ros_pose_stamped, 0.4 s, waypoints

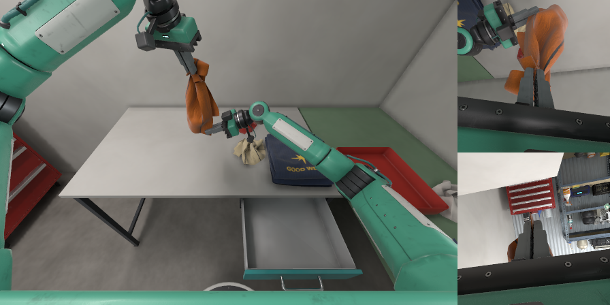R 663 80 1060, 3 92 -40, -100 3 0, 2. L 635 108 1301, 38 -19 -90, 43 90 -1, 3. Base. Head 0 45. Camera 138 1 1469, 70 0 -71, 0 -100 0
right_pose: {position: {x: 0.6629, y: 0.0803, z: 1.0601}, orientation: {x: -0.585, y: 0.599, z: 0.380, w: 0.393}}
right_gripper: {position: 0.0019}
left_pose: {position: {x: 0.6349, y: 0.1078, z: 1.3015}, orientation: {x: 0.215, y: 0.951, z: -0.054, w: 0.213}}
left_gripper: {position: 0.0033}
base: {forward: 0.0000, left: 0.0000, turn_left: 0.000}
head: {pan: 0.001, tilt: 0.785}

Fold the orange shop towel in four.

right_pose: {position: {x: 0.6636, y: 0.0658, z: 1.0806}, orientation: {x: -0.602, y: 0.617, z: 0.353, w: 0.365}}
right_gripper: {position: 0.0003}
left_pose: {position: {x: 0.6359, y: 0.1248, z: 1.2968}, orientation: {x: 0.216, y: 0.951, z: -0.053, w: 0.213}}
left_gripper: {position: 0.0000}
base: {forward: -0.0002, left: 0.0003, turn_left: 0.000}
head: {pan: 0.001, tilt: 0.786}
